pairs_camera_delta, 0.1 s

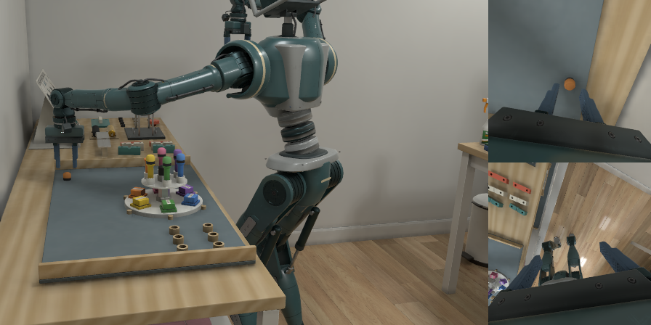R -28 -435 2171, -4 96 27, 62 -19 76, 110. L -559 4 1729, -4 96 27, -99 0 -16, 40. Base. Camera 557, 4 -96 -27

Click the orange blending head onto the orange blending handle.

L: position x=+0 y=+6 z=+3
